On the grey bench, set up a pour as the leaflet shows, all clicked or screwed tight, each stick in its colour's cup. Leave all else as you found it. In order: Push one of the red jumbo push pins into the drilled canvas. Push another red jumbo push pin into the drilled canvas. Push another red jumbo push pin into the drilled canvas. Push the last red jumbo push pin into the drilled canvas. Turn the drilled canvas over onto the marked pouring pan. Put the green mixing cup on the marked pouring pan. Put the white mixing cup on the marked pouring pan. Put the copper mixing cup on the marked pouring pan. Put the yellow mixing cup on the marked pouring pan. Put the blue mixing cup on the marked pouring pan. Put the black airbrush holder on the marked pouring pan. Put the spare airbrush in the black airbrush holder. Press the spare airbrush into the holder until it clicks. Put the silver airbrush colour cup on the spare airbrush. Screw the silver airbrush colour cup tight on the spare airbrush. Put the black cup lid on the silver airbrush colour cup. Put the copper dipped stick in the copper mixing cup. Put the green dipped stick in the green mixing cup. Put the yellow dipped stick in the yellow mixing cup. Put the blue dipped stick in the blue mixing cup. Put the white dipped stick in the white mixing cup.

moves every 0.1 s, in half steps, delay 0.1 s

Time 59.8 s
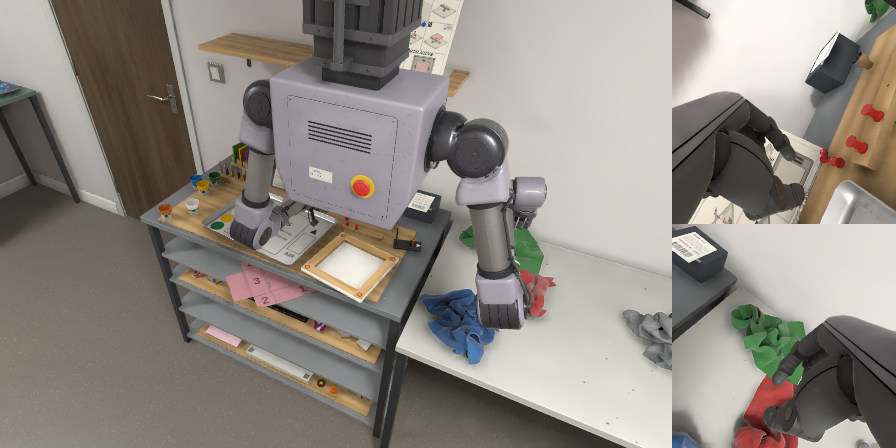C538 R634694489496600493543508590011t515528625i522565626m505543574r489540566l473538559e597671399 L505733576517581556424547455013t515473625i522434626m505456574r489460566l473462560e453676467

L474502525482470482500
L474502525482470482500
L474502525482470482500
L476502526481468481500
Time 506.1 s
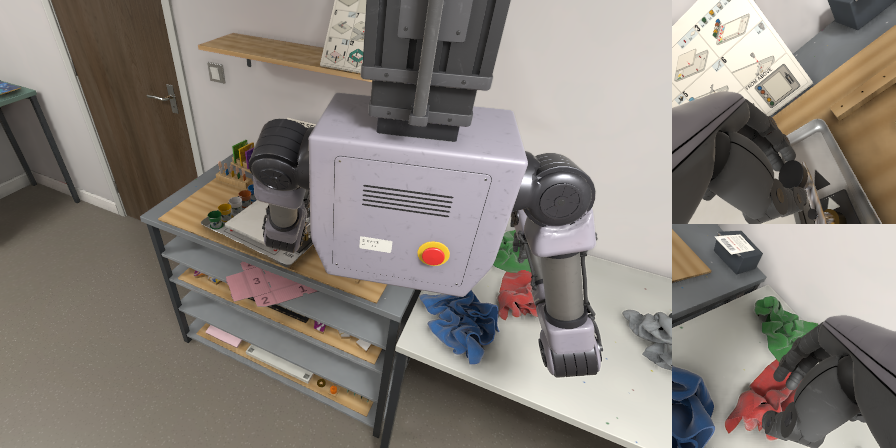C538 R637694468498600492521509597031t515524624i522569625m505570625r489540566l473538559e622672373 L487725555500600500456500410027t515478624i522435625m505437625r488457555l472460551e477668454

L500490500i501493500m500491500r500502505l500501504
L499484497t500502500r500502507
L498484495t500499500r500502508l500501504
L498490495t500497500i500499500l500501504
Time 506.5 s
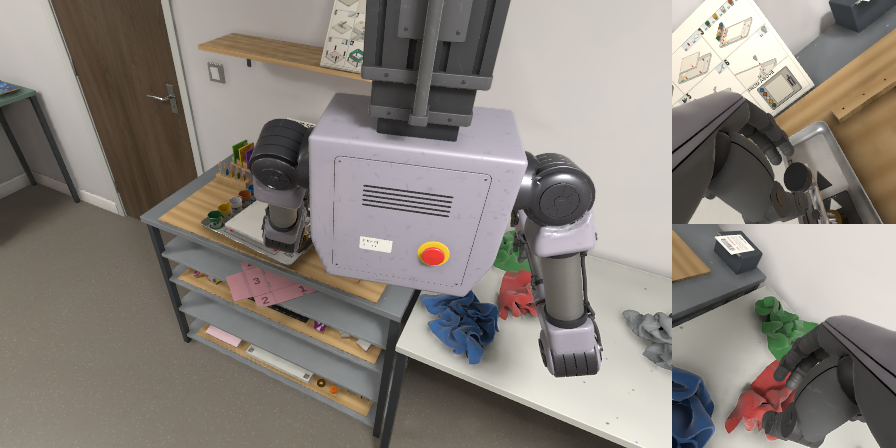C538 R637694468498600492521509597031t515524624i522569625m505570625r489540566l473538559e622672373 L486722555500600500456500410038t515481624i523428625m505428625r489459561l473461554e477668454

Lr500500504l500501504
Lr500500502
Ll500501502
Lt500498500i500501500m500502500
L502500501t500495500i500505500m500505500
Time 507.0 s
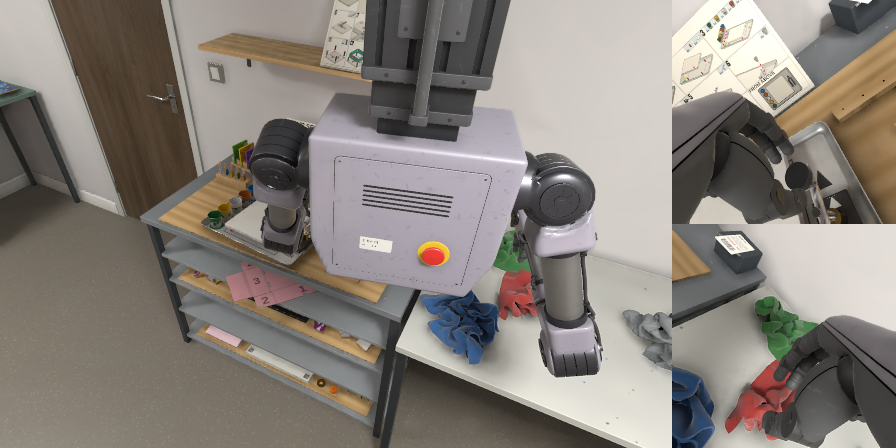C538 R637694468498600492521509597031t515524624i522569625m505570625r489540566l473538559e622672373 L486721554500600500456500410036t515479624i523428625m505428625r489460566l473462559e476669453

L504500502m500505500
Lt499496500i500505500m500505500
Lt499496500i500505500m500506500
Lt500496500i500505500m500505500
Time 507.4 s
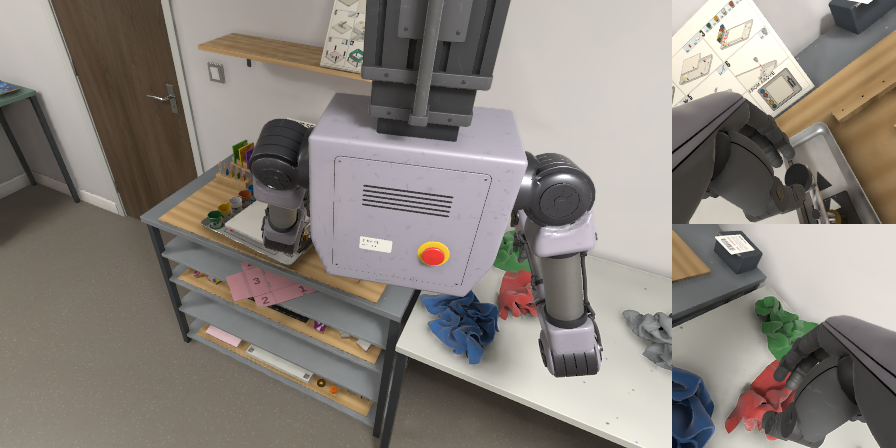C538 R637694468498600492521509597031t515524624i522569625m505570625r489540566l473538559e622672373 L487721554500600500456500410025t515473624i522433625m505434626r489460566l473463559e477668453

Lt500496500i500505500m500506500
L500502500t500496500i500505500m500506500
Lt500496500i500505500m500506500
L500504500t500496500i500505500
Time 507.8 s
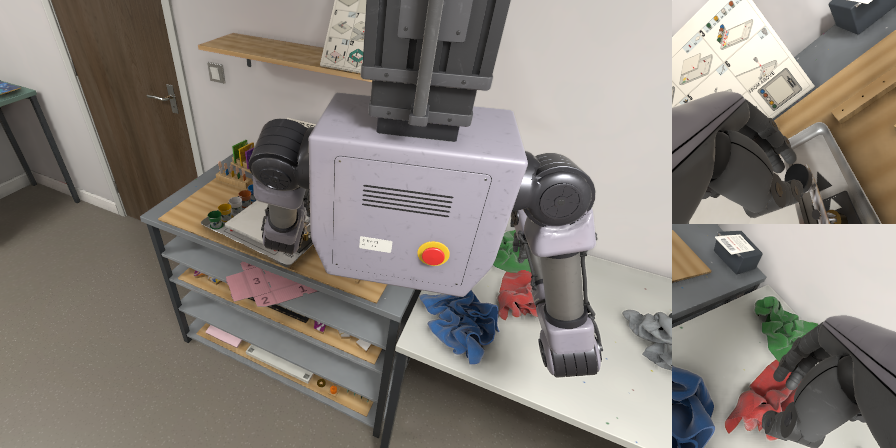C538 R637694468498600492521509597031t515524624i522569625m505570625r489540566l473538559e622672373 L487722554500600500456500410013t515469624i522439625m505441626r489460566l473463559e477668453

L500504500t500496500
L501506498t500496500
L500506500t500497499i500502499m500502499
Lt501489496i499507498m500506497r500500498l500499498
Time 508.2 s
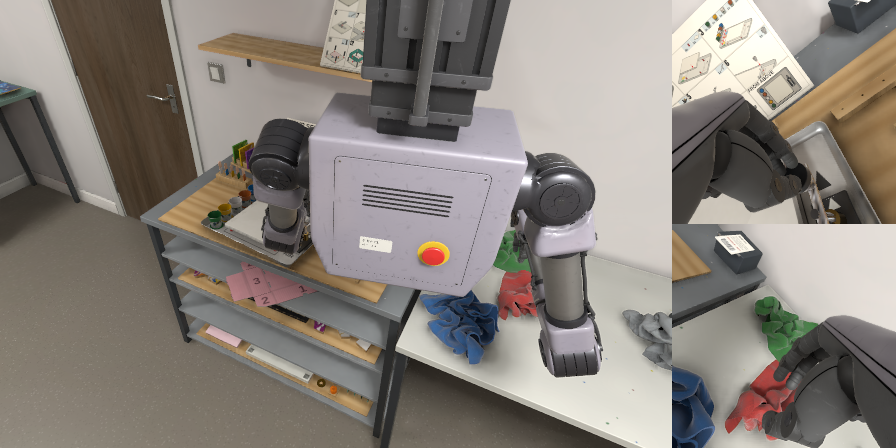C538 R637694468498600492521509597031t515524624i522569625m505570625r489540566l473538559e622672373 L487722554500600500456500410006t515465624i521443625m505444626r489460566l473463559e477668453

L500504500t500499500i500501500m500501500r500500501l500499500
Lt501494498i500502499m500502499r500500499l500500499
Lt501489496i500505498m500504498r500500498l500500498
Lt502484494i499507497m500507496
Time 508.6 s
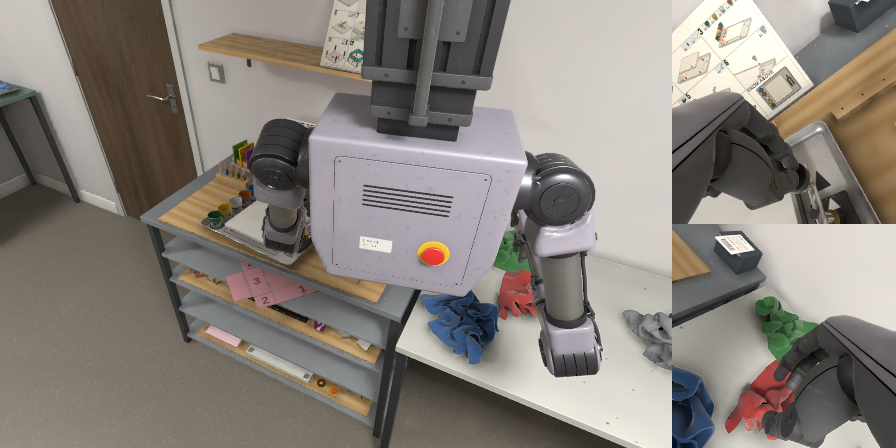C538 R637694468498600492521509597031t515524624i522569625m505570625r489540566l473538559e622672373 L487723554500600500456500410000t515460623i521447624m505447624r489460566l473462559e477668453

L497506496t501487495m500505497r500500497l500500498
L496510495t500506502i500497501m500495502r500500503l500500503
L500500500t500507503
Li500497501l500500503
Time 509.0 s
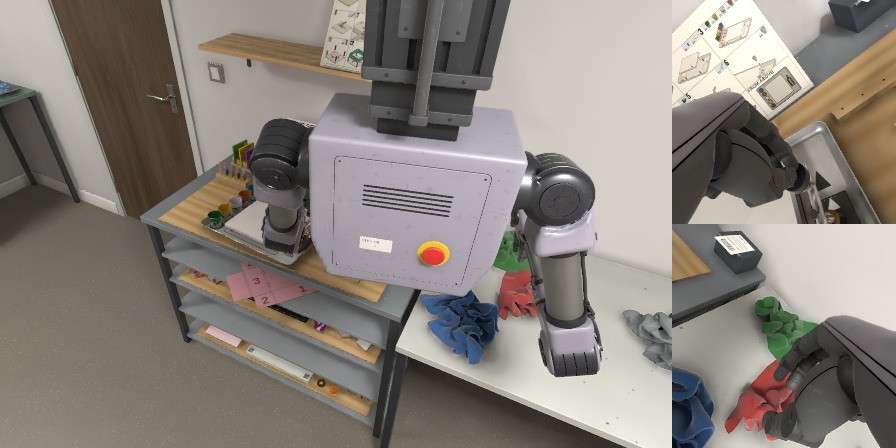C538 R637694468498600492521509597031t515524624i522569625m505570625r489540566l473538559e622672373 L487723554500600500456500410000t515456622i521447624m505449623r489460563l473462557e477668453

Lt500505502i500497501m500498501r500500501
Li500498501
Lt500503501
hold
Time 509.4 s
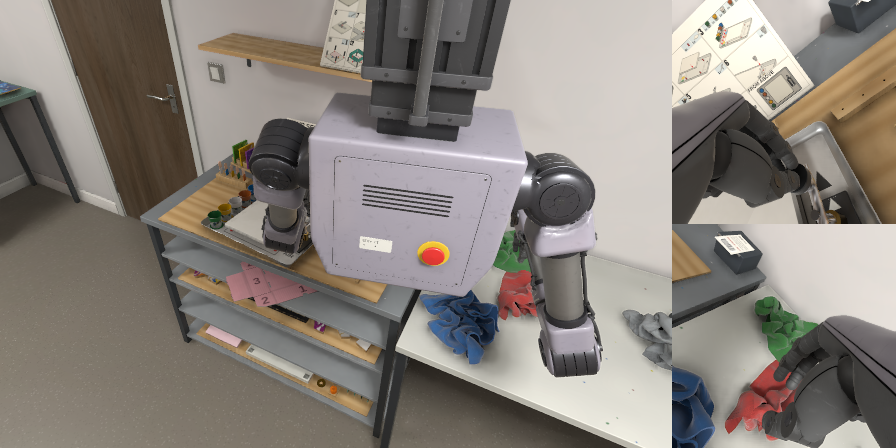C538 R637694468498600492521509597031t515524624i522569625m505570625r489540566l473538559e622672373 L487723555500600500456500410002t515461624i521444625m505444625r489460566l473462560e477668453

L499504497
L497508494t500502500
L494514490
L492518489
L491522486t499503501
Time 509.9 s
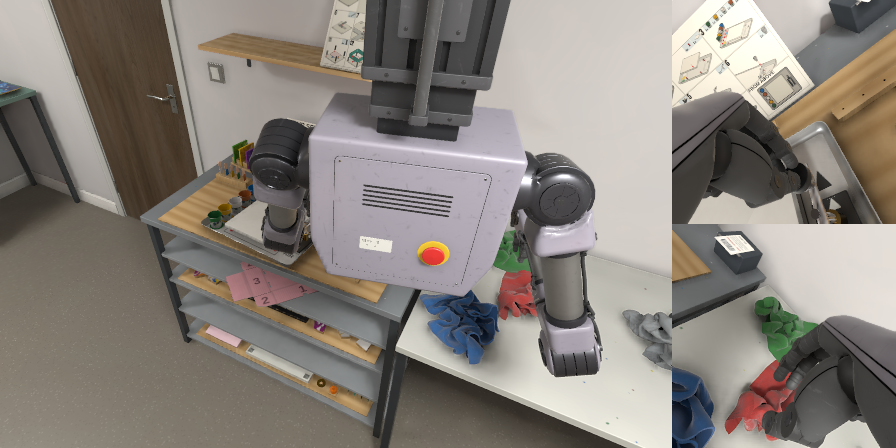C538 R637694468498600492521508597031t515524624i522569625m505570625r489540566l473538559e622672373 L486723554500600500456500410003t515462624i521443626m505444625r489460566l473462560e476669453

L489526486i500501500
L489530486
Li500502499
Lt498505501
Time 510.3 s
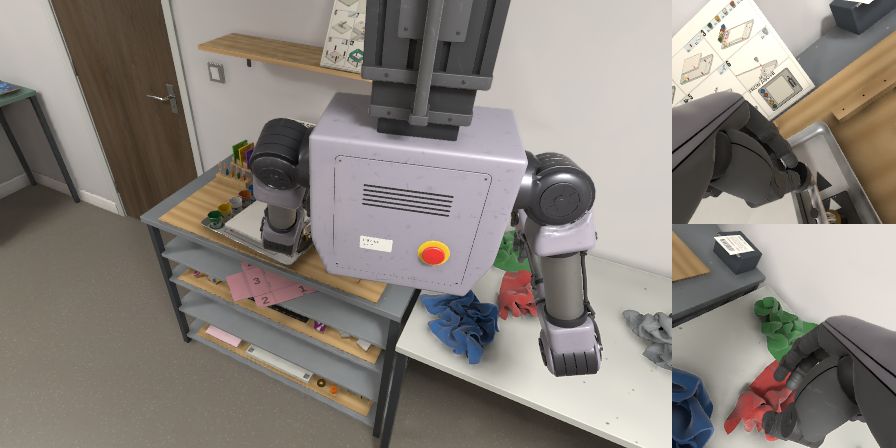C538 R637694468498600492521508597031t515524624i522569625m505570625r489540566l473538559e622672373 L486723554501600501456502410002t516461624i521442626m505444625r489460566l473462560e476669452

hold
Li500503499
L498502495500500500500t497508501i500501499m500497500
L498508495499500502500t497513501i500497499m500494500
L500510496498500504500t498513501
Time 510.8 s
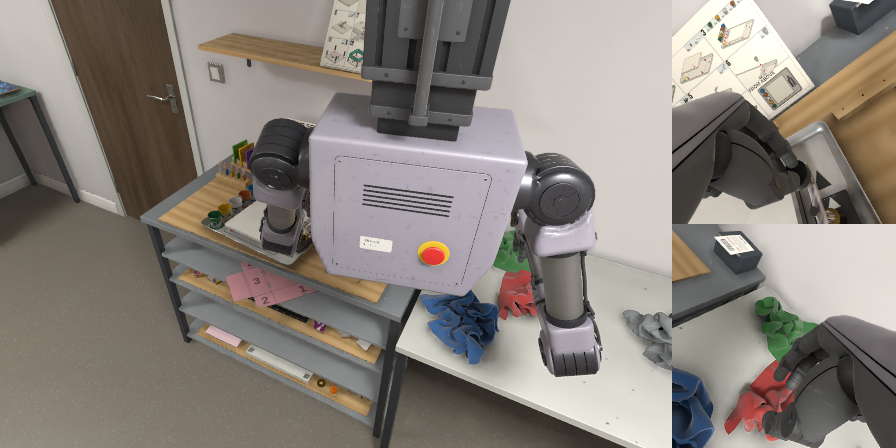C538 R637694468498600492521509597031t515524624i522569625m505570625r489540566l473538559e622672373 L486723554501600501456502410009t514467625i521443624m505442625r489460566l473462560e475669452

L504504502t500503500i500495501
L507490504t501497500i500495502m500496502
L507464504t502495500i500494502m500496502
L505444503i500497501
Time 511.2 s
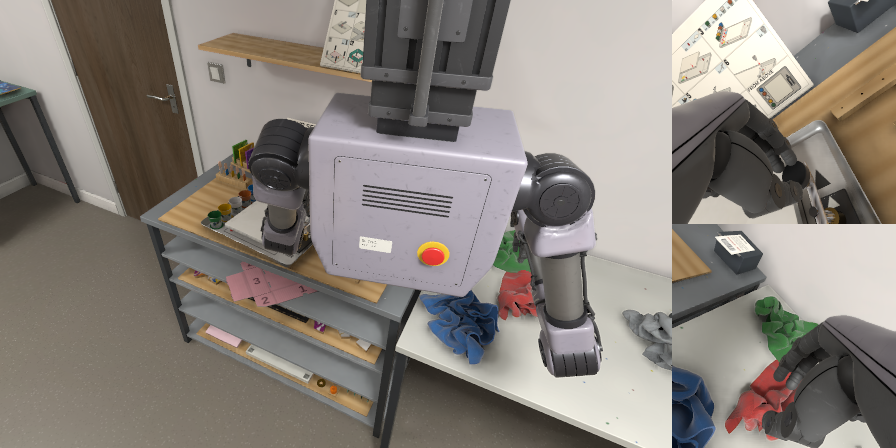C538 R637694468498600492521509597031t515524624i522569625m505570625r489540566l473538559e622672373 L487721554500600500456500410016t514469625i522438625m505438626r489460566l473462560e476669453

L499456502i500499500m500501500
Li500501500
hold
hold
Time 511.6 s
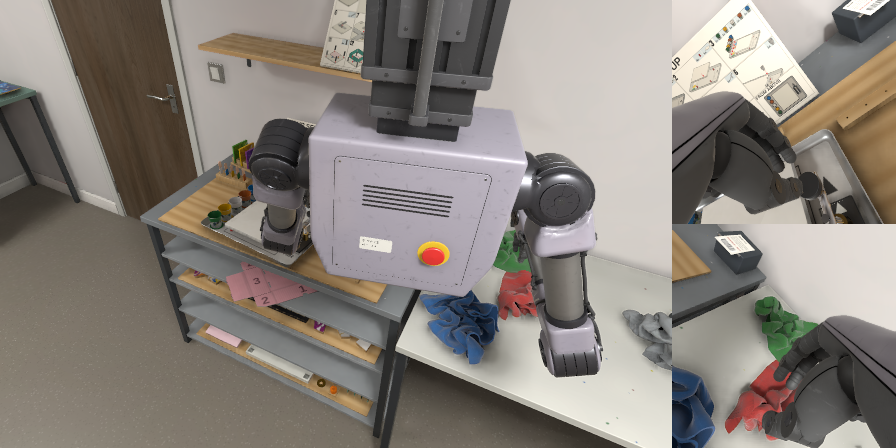C538 R637694468498600492521509597031t515524624i522569625m505570625r489540566l473538559e622672373 L487715554500600500456500410014t515468625i522438626m505439626r489460566l473462560e476669453

L491502495499510502500t500501500m500499500
L480502490498520504500
L470504484498528504500i500499500
L467504481498534504500
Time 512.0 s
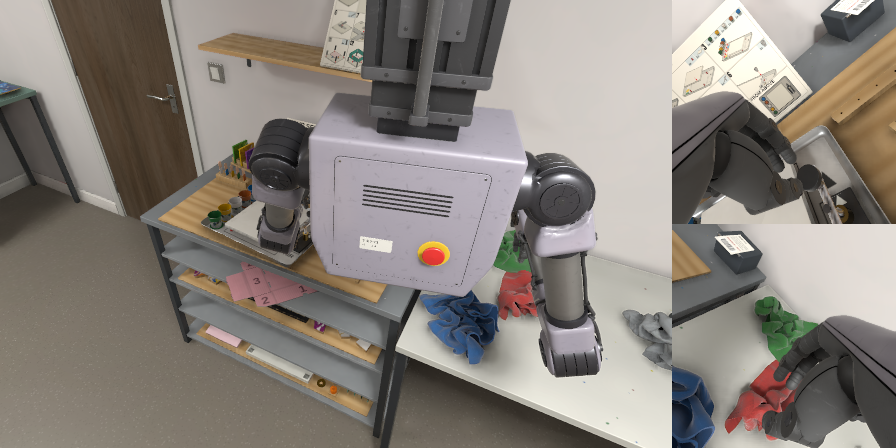C538 R637694468498600492521509597031t515524624i522569625m505570625r489540566l473538559e622672373 L484715553498600500446499416016t515469625i522438626m505438626r489460566l473462560e472668453

L465506480497536505500
L467506481497536505500
L467506481495536504500
L467504481495536504500
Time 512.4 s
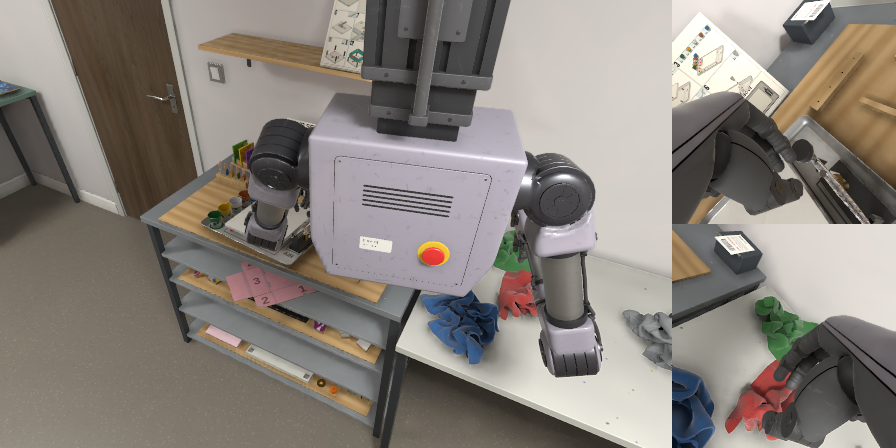C538 R637694468498600492521509597031t515524624i522569625m505570625r489540566l473538559e622672373 L477717548494600499426495433016t515469625i522437626m505438626r489460566l473462560e464665454

L466504483497536505500
L469504482497538505500
L469506482497538505500
L467506481497536505500
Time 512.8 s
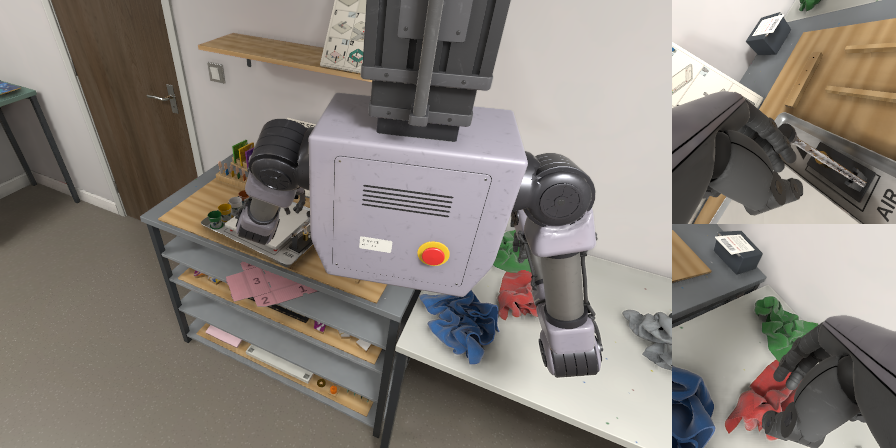C538 R637694468498600492521509597031t515524624i522569625m505570625r489540566l473538559e622672373 L470718544490599499411490455016t515469625i522437626m505438626r489460566l473462560e460662457

L467506481496536507500
L467504481496538507500
L469504482495536504500
L465506480495536504500
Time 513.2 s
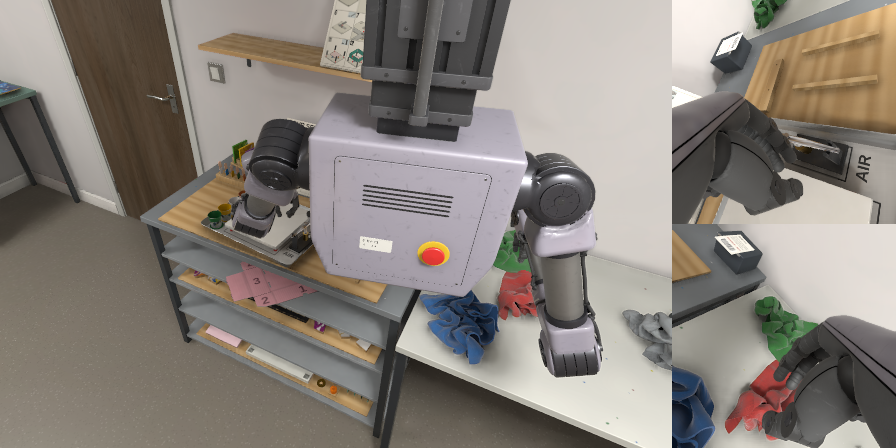C538 R637694468498600492521509597031t515524624i522569625m505570625r489540566l473538559e622672373 L463719540485599500403486479016t515469625i522437626m505438626r489460566l473462560e457660460

L465506480497536505500
L467504481497536505500
L469504482496534507500
L472504484497530505500
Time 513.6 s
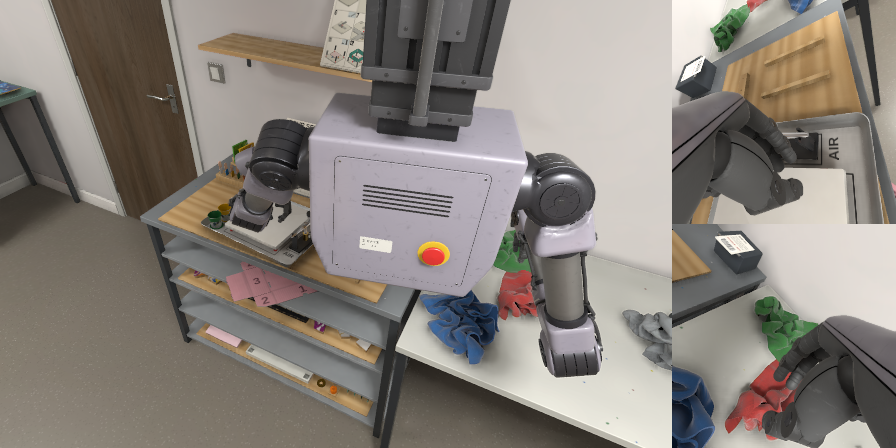C538 R637694468498600492521509597031t515524624i522569625m505570625r489540566l473538559e622672373 L457720537483598502402483502016t515469625i522437626m505438626r489460566l473462560e456658462

L477504484497526505500
L478504486498522504500
L488502494
L495500497499504502500
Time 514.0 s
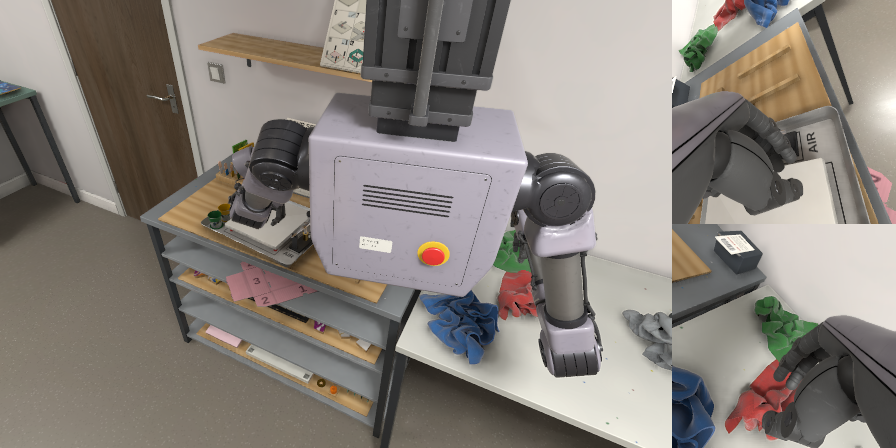C538 R637694468498600492521509597031t515524624i522569625m505570625r489540566l473538559e622672373 L452720534480598504404480520016t515469625i522437626m505438626r489460566l473462560e456656463

hold
L502500501
hold
B504506498
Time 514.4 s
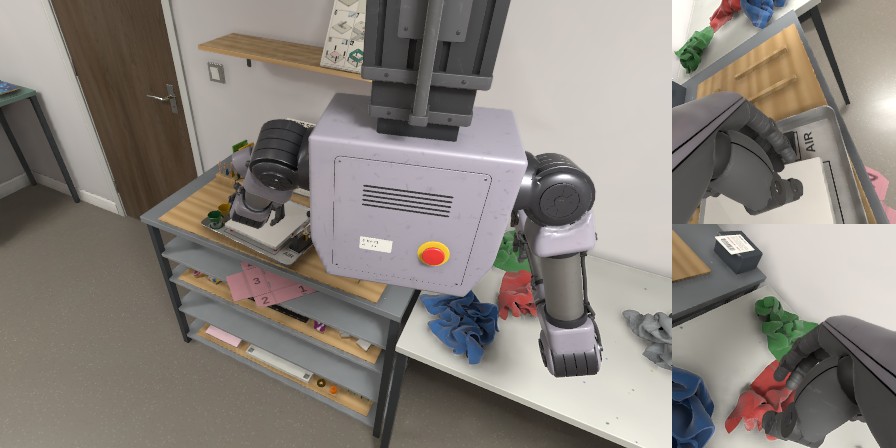C538 R637694468498600492521509597031t515524624i522569625m505570625r489540566l473538559e622672373 L452720534480598504404479520016t515469625i522437626m505438626r489460566l473462560e456656463

B510516494
B518528490
B525539487
B531547484
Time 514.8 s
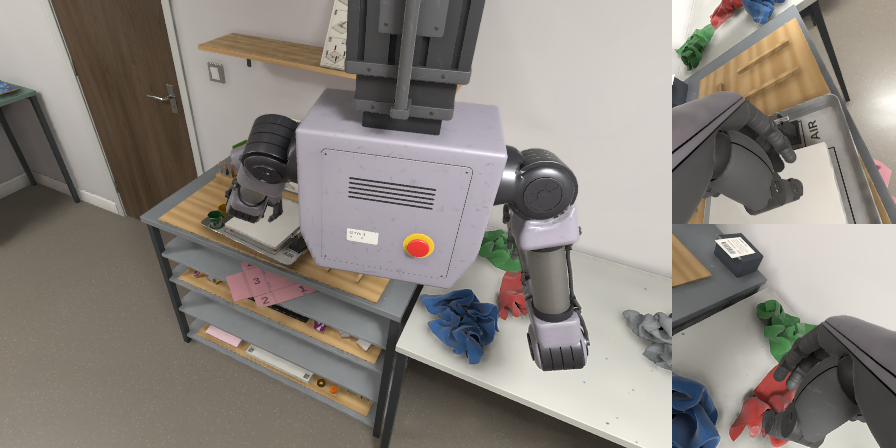C538 R632694472498600492523509597031t515524624i522569625m505570625r489540566l473538559e617672376 L448720542480598505405479522016t515469625i522437626m505438626r489460566l473462560e452656469

B535553481
B536555480
B536555480
B535553481
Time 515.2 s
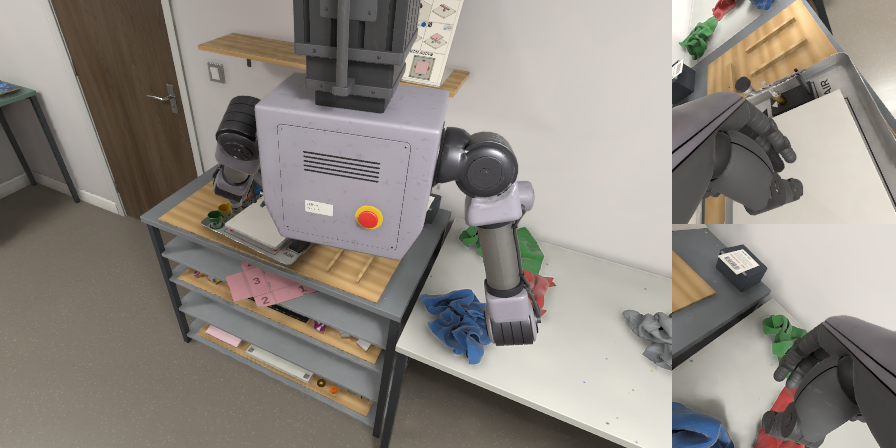C538 R618694485497600492528509596031t515524624i522569625m505570625r489540566l473538559e599672390 L438720565480598506406479527016t515469625i522437626m505438626r489460566l473462560e439656491

B531546484
B525539486
B518529490
B510516494
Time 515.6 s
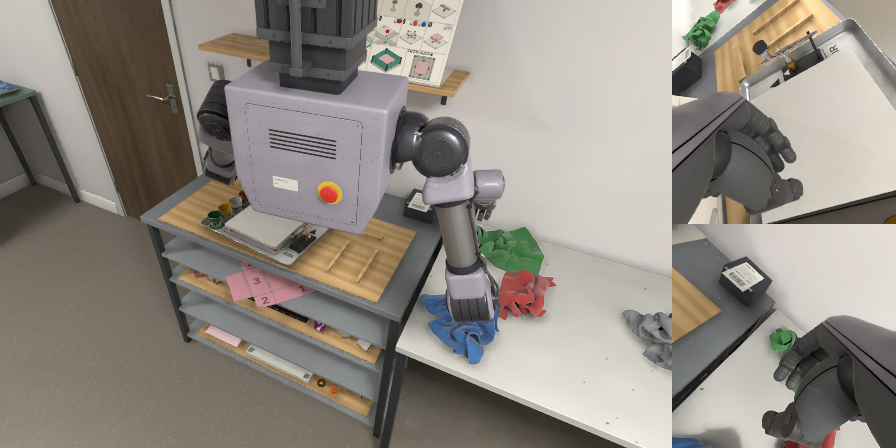C538 R606694498497600492533508594031t515524624i522569625m505570625r489540566l473538559e580672406 L430720586480598507407479531016t515469625i522437626m505438626r489460566l473462560e426656516

B505507497
B505509497
B509520494
L495498504500500500500 B516533489
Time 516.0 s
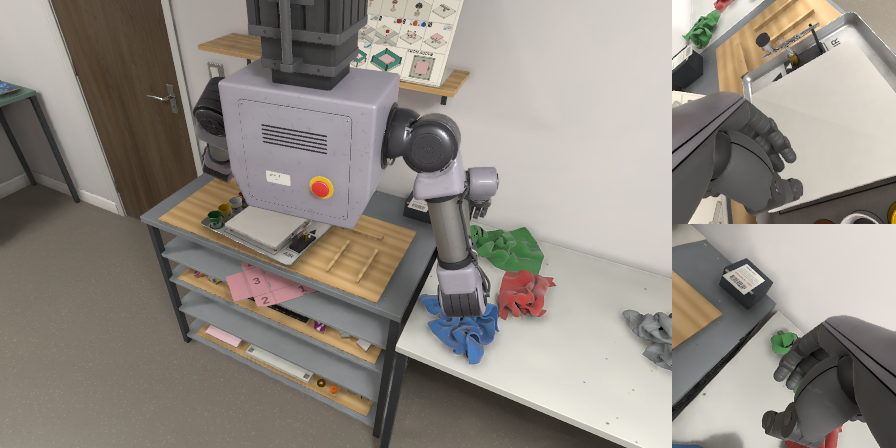C538 R605694500497600492534509594031t515524624i522569625m505570625r489540566l473538559e578672408 L430721589481598506408479532016t515469625i522437626m505438626r489460566l473462560e425656518

B522544485
B526553483
B528558482
B530560480
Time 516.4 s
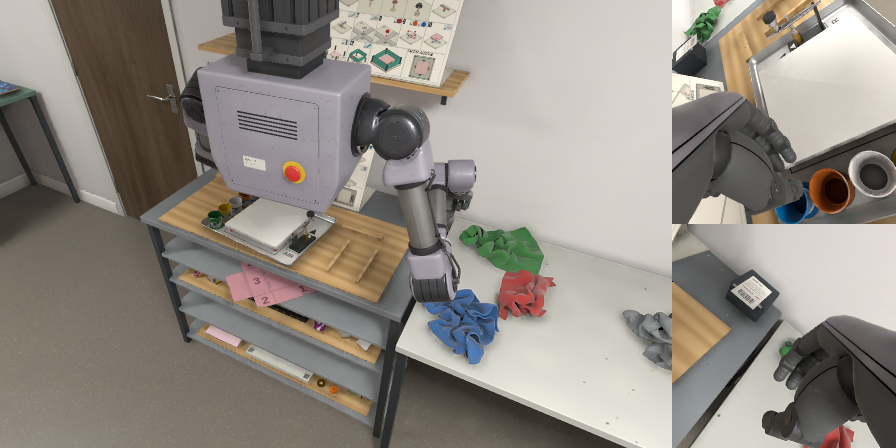C538 R590694512496600492538509592031t515524624i522569625m505570625r489540566l473538559e559672421 L420721610481598507409479537016t515469625i522437626m505438626r489460566l473462560e412656540

B530559480
B528555481
B524549484
B519540487
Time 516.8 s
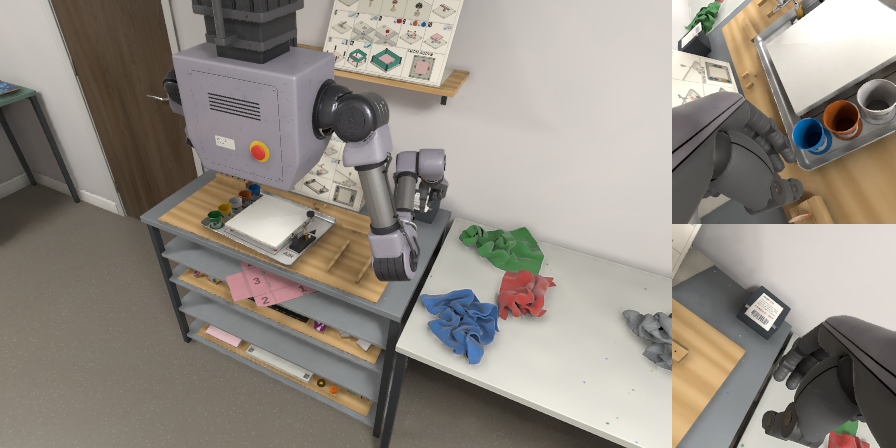C538 R578694524496600493543508590031t515524624i522569625m505570625r489540566l473538559e544672433 L412720630481598508411479541016t515469625i522437626m505438626r489460566l473462560e402656558

B514530490
B509518494
hold
hold
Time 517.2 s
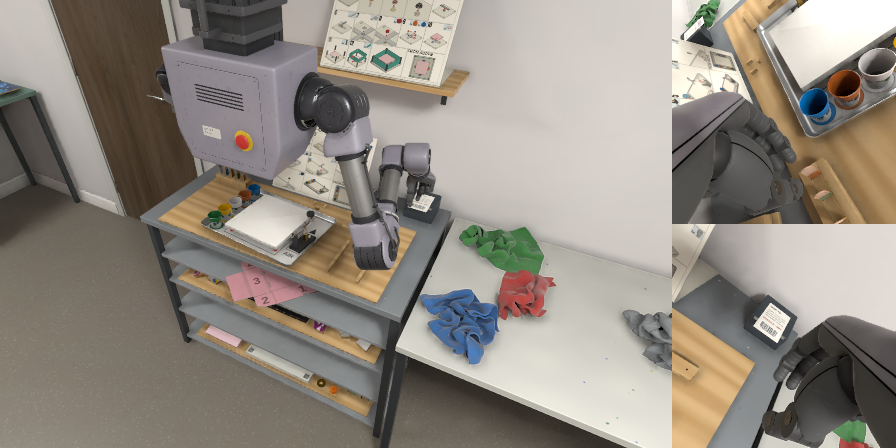C538 R571694531496600492545509589031t515524624i522569625m505570625r489540566l473538559e534672442 L408720641481598509412479543016t515469625i522437626m505438626r489460566l473462560e395656571

hold
hold
hold
hold
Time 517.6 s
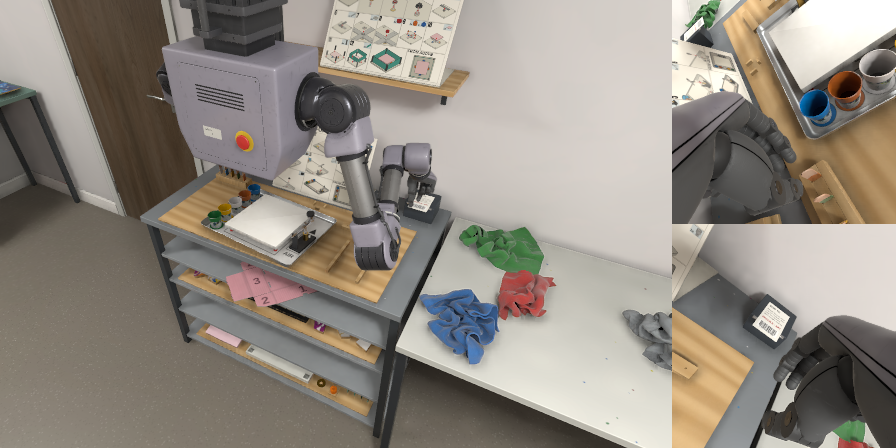C538 R572694530496600492545509589031t515524624i522569625m505570625r489540566l473538559e534672442 L409720640481598509412479543016t515469625i522437626m505438626r489460566l473462560e395656571

L502524496
L505546496
L505556494
L504548497
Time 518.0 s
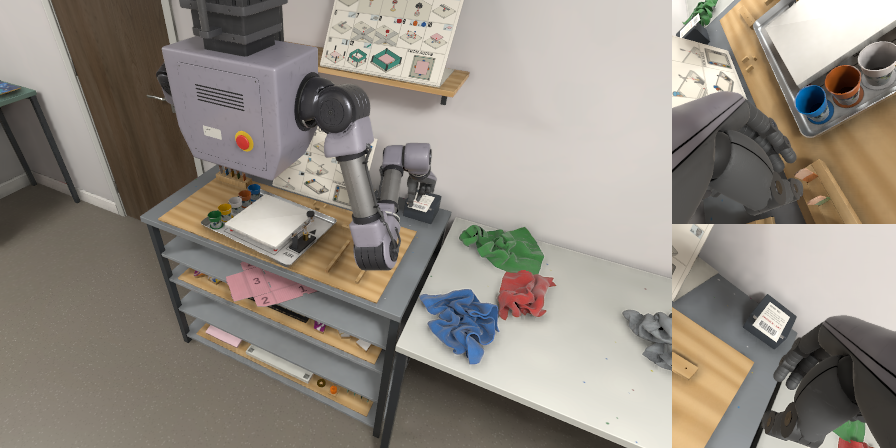C538 R572694530496600492545509589031t515524624i522569625m505570625r489540566l473538559e534672442 L409726640482598508412480543016t515469625i522437626m505438626r489460566l473462560e397656572

L500538500502500501500
L502528501
L500516500
hold
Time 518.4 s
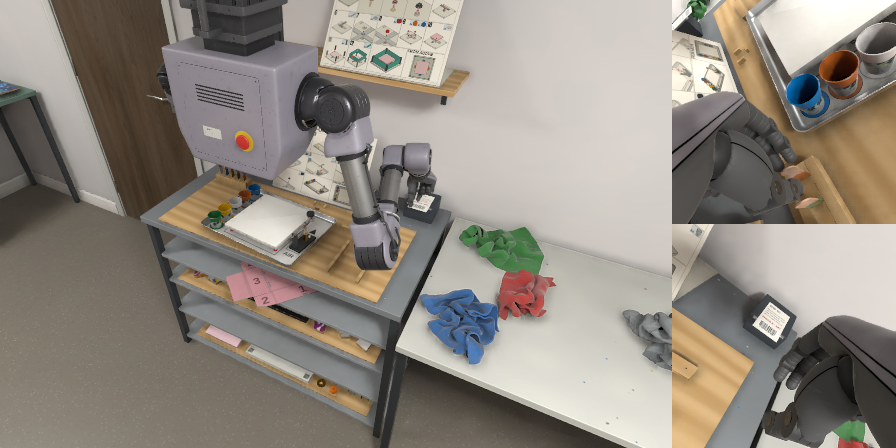C538 R572694530496600492545509589031t515524624i522569625m505570625r489540566l473538559e534672442 L409734640481598509412479543016t515469625i522437626m505438626r489460566l473462560e402655574

hold
L500500500t500497500i500502500m500502500
Lt500494500i499506500m500506500
Lt500494500
Lt500494500i499506500m500506500
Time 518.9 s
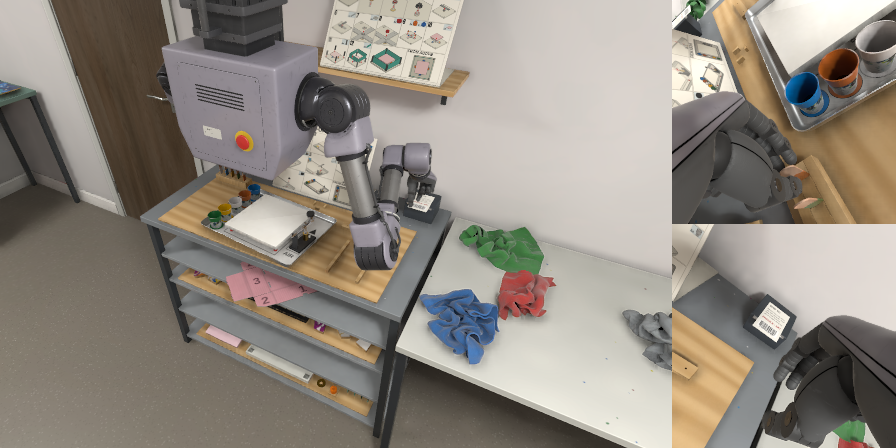C538 R572694530496600492545509589031t515524624i522569625m505570625r489540566l473538559e534672442 L409734640481598509412479543007t515464625i521442626m505442626r489460566l473462560e401655574

Lt500494500i499506500m500506500
Lt500494500i499506500m500506500
Lt500495499i500504499m500503499
Lt501491496i500504497m500504497r500500498l500500498
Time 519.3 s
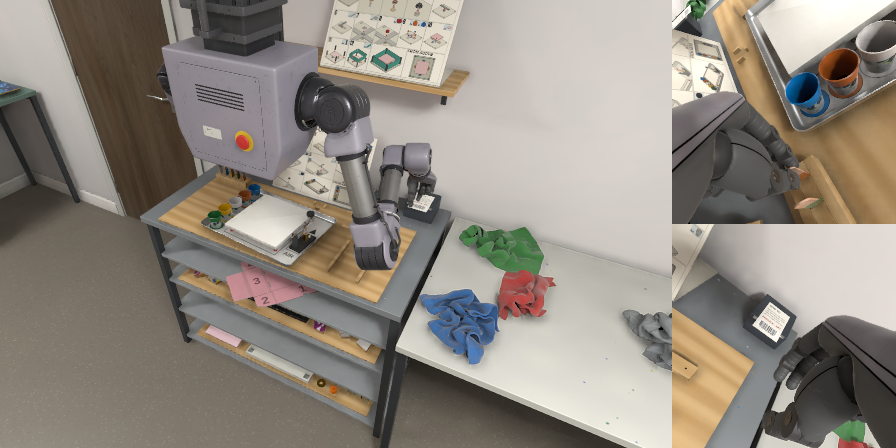C538 R572694530496600492545509589031t515524624i522569625m505570625r489540566l473538559e534672442 L409734640481598509412479543000t515461626i521447626m505447626r489460566l473462560e402655574

Lt501486494i500505497m500505496r500500497
Lt501487495l500500497
Li499506498m500506497r500500497
L500498500t501489496r500500497l500500498
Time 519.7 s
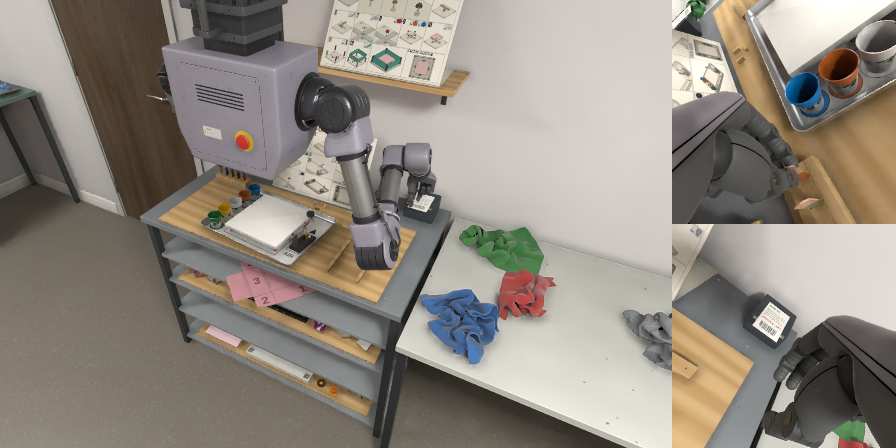C538 R572694530496600492545509589031t515524624i522569625m505570625r489540566l473538559e534672442 L409734640481598509412479543000t515459624i521446625m505447625r489460563l473462557e402655574

L500484500l500500498
L500466500r500500497l500500498
L499448497498500499500
L500438491497502496500r500499497l500499498
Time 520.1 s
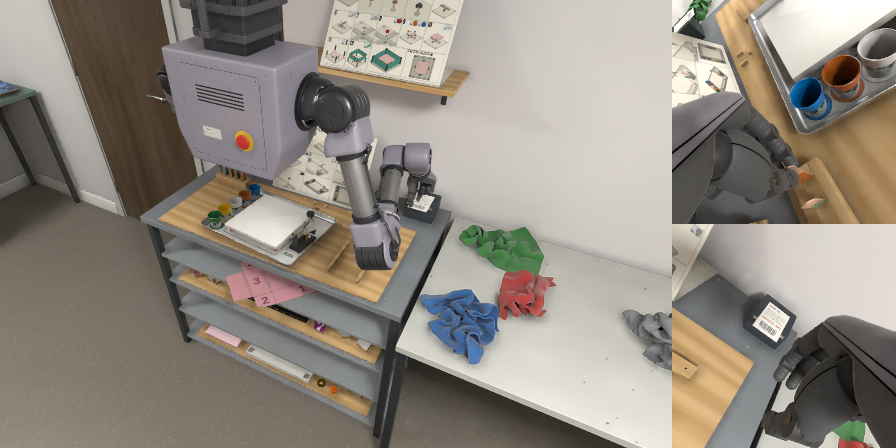C538 R572694530496600492545509589031t515524624i522569625m505570625r489540566l473538559e534672442 L410728639481598509412479543000t515459624i521446625m505447625r489460559l473462555e398657572

L501428476495504493500
L505426455489506486500
L508436437485508481500i499507498r500499498l500499498
L510448424481510476500
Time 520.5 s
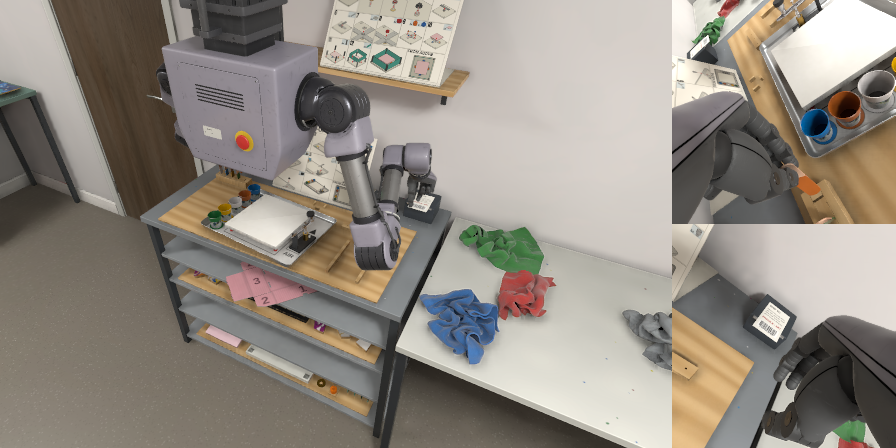C538 R572694531496600492545509589031t515524624i522569625m505570625r489540566l473538559e534672442 L411713631490599504413489548000t515459624i521446625m505447625r488459557l473461553e386659565

L511468418480512474500
L511484418479512471500
L511506422482512475500
L510524433482510477500
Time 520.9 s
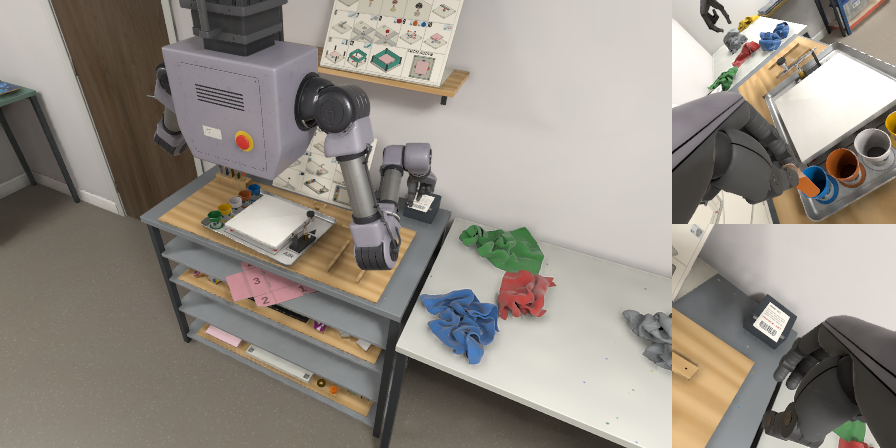C538 R572694530496600492545509589031t515524624i522569625m505570625r489540566l473538559e534672442 L414709617505600493416508554000t515459624i521447626m505447625r488458556l472460552e376658559

L509534444485508481500
L506536458489506486500
L504524475494502490500
L503510490497500496500
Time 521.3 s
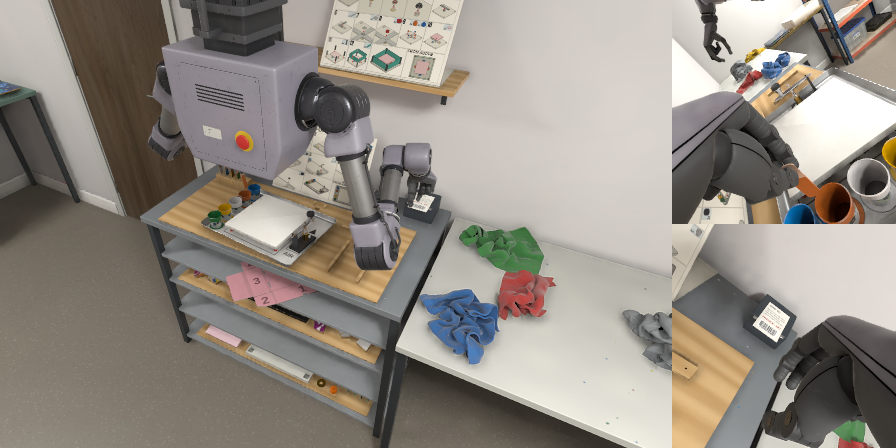C538 R572694530496600492545509589031t515524624i522569625m505570625r489540566l473538559e534672442 L416716605517597484421523557000t515459624i521447626m505447625r488458556l472460552e373660553

hold
hold
hold
hold
L499518502495498504500
